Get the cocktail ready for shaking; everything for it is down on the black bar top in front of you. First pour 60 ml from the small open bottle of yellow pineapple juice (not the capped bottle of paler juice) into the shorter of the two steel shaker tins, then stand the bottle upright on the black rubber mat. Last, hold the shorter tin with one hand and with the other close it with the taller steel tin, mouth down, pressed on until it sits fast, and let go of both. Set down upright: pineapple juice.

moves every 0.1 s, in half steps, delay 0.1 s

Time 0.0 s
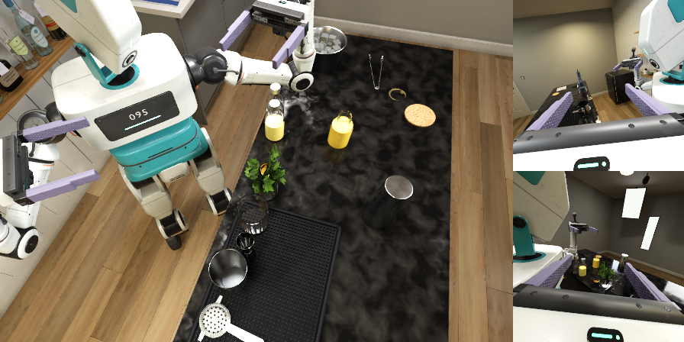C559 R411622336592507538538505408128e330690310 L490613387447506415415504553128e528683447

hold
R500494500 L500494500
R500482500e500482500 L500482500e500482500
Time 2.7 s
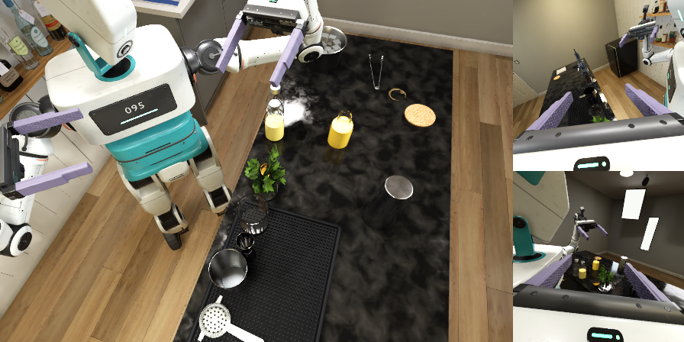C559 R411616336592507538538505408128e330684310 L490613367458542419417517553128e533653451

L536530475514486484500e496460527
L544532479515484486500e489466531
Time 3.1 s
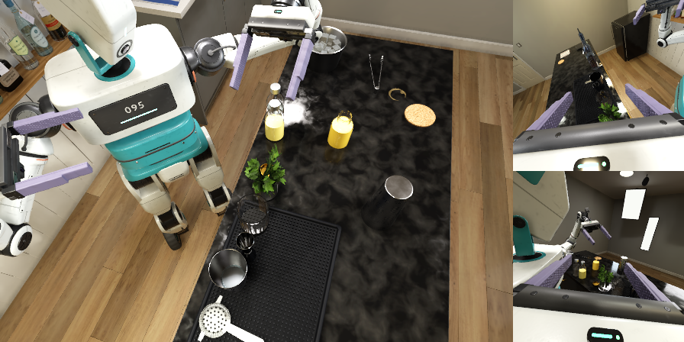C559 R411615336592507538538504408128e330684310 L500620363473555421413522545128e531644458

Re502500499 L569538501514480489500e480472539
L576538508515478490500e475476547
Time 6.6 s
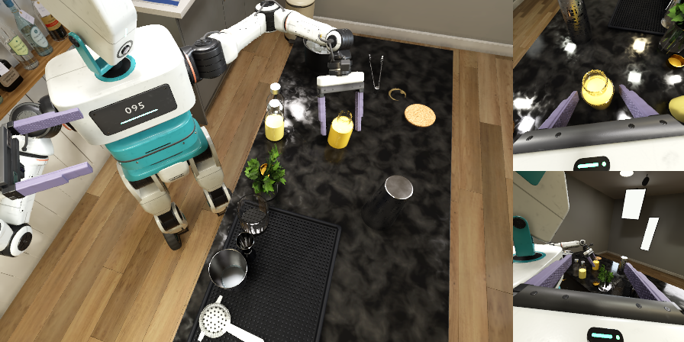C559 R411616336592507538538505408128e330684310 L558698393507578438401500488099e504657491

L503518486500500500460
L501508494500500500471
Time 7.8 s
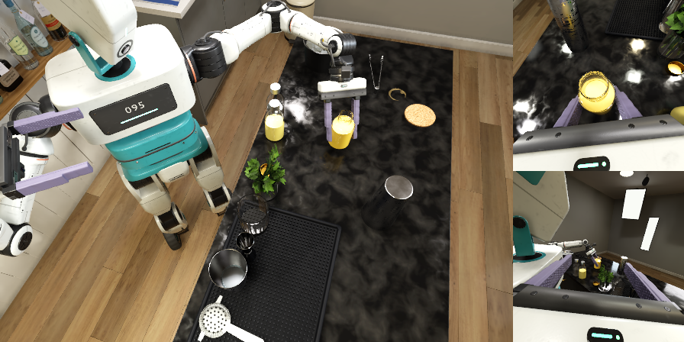C559 R411615336592507538538505408128e330684310 L555691382505579439400503496065e512654485

L466468406504522491500
L462472408502522492500
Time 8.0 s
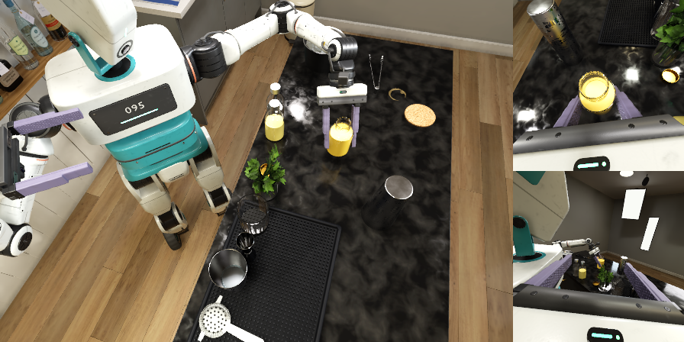C559 R412616336592507538538505408128e330684310 L552688371502580440400506505065e519651478

L461472409502522492500
L458472408504522491500
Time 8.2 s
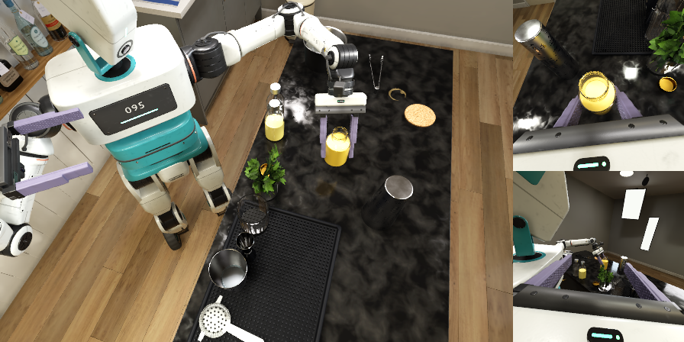C559 R412616336592507538538505408128e330684310 L547685361499581441401509514065e524648470

L456472409504524491500
L454472413502522489500
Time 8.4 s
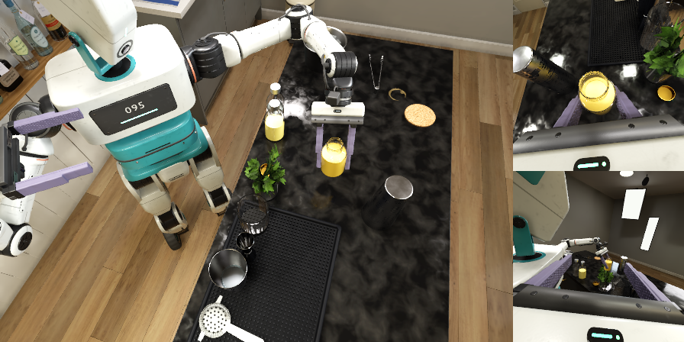C559 R412616336592507538538505408128e330684310 L542683351497582443403512523065e530646461

L449472414501522490500
L448472415502522492500e524470411
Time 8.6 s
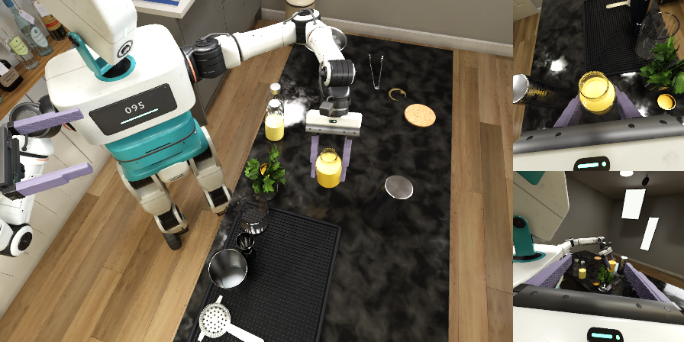C559 R412616336592507538538505408128e330684310 L537680341495582444406516531065e533643451

L446472416504522491500e518464410
L447470417504522491500
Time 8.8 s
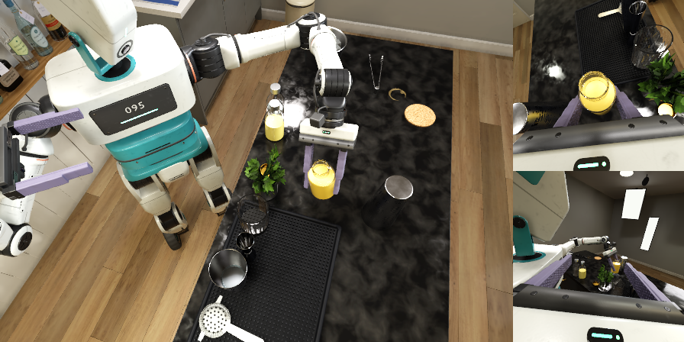C559 R412616336592507538538505408128e330684310 L531677331493584446410518539065e535639441

L446472419504524491500
L441472419502524492500
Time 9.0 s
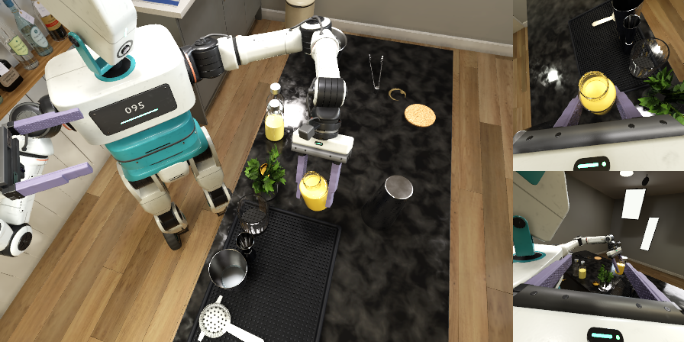C559 R411616336592507538538505408128e330684310 L525674322491585448415520548065e536636430

L439472420502522492500
L438470421504522491500
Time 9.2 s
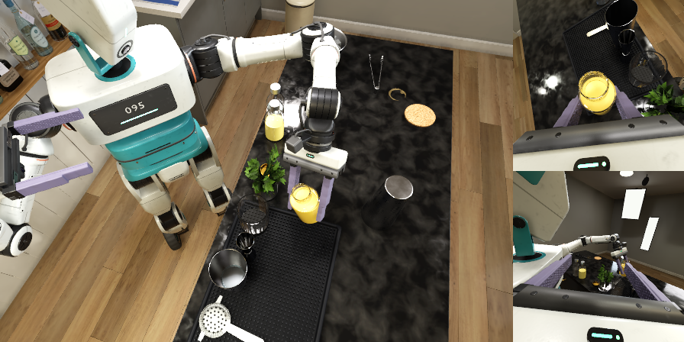C559 R412616336592507538538505408128e330684310 L518672313489586450420522556065e535633419

L435472425502522489500
L432472427501522490500e467468412
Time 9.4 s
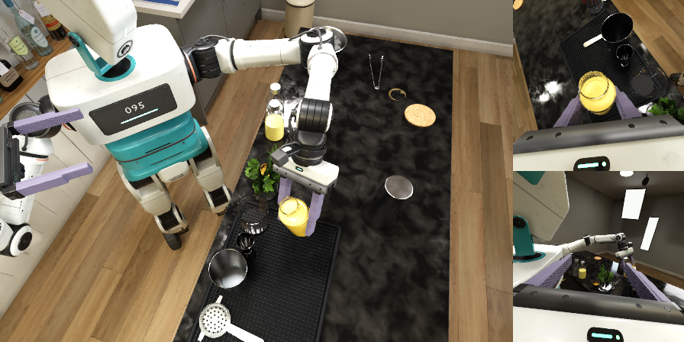C559 R412616336592507538538505408128e330684310 L511669304489587453426524563065e532630408

L431472430502522492500e459468410
L431472430504522491500e451472413
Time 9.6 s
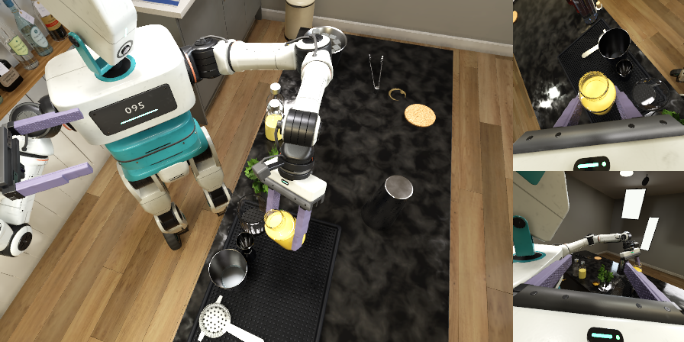C559 R412616336592507538538505408128e330684310 L503666296487588455432525569065e528626398

L431474430502522489500e444474417
L442482440502520485500
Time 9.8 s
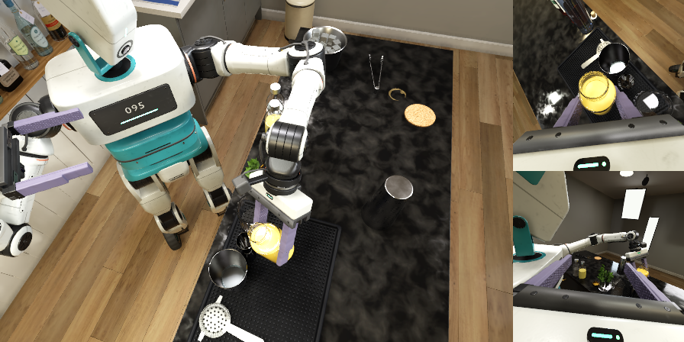C559 R412616336592507538538505408128e330684310 L495664288487590458440527575065e521623388

L460492452499516477500
L489504471498508471500
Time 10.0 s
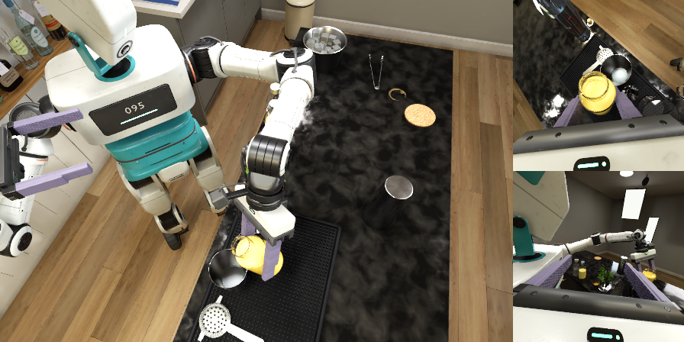C559 R411616335592507538538505408128e330684310 L490663283492591459448531579065e515621381

L512512490496502467500
L521512499497500469500
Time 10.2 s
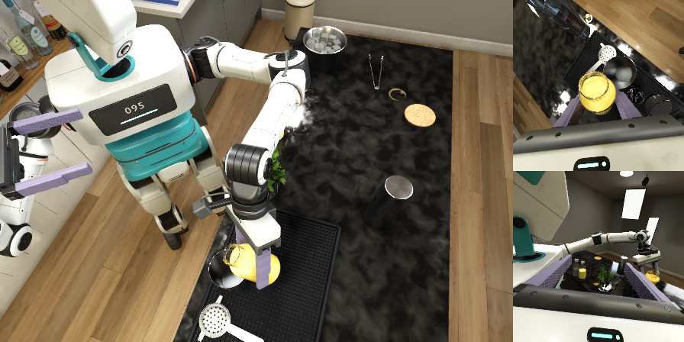C559 R411616335592507538538505408128e330684310 L491665281503591458453539579065e513620380

L517506501498500475500
L510500501498500482500
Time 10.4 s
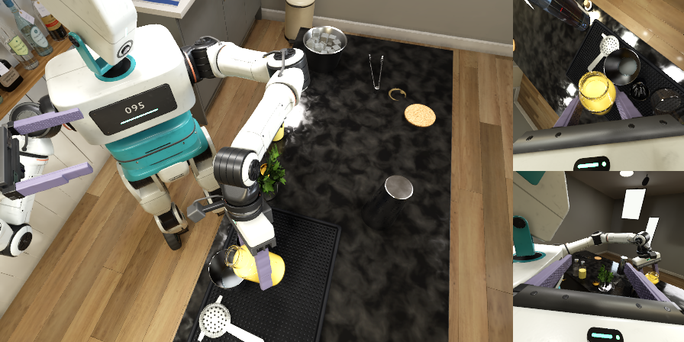C559 R411616336592507538538505408128e330684310 L493666281512589457457544579065e512619379

L506498501500500488500
L504498502498500494500
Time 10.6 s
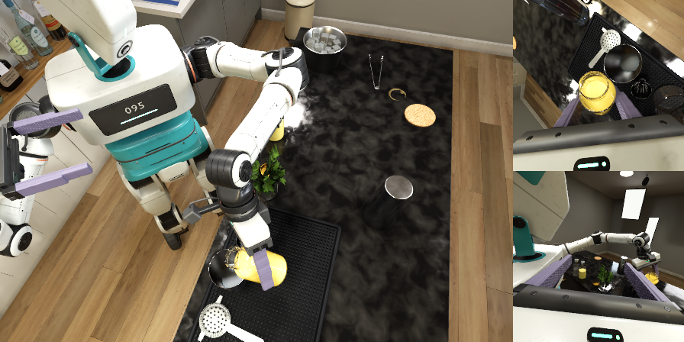C559 R411616336592507538538505408128e330684310 L494666281517589457459546579065e512618379

hold
L501496502500500500500
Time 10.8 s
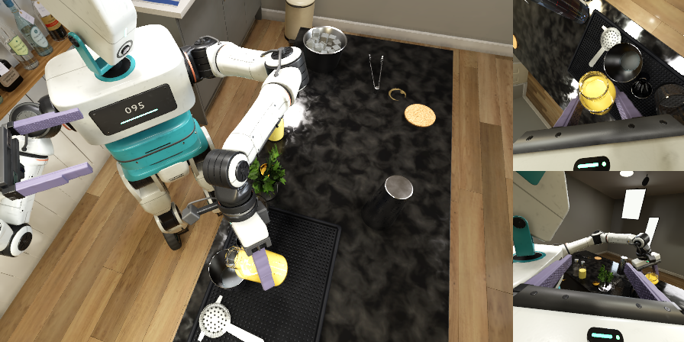C559 R411616336592507538538505408128e330684310 L494667281518588456460547578065e512618379

hold
hold
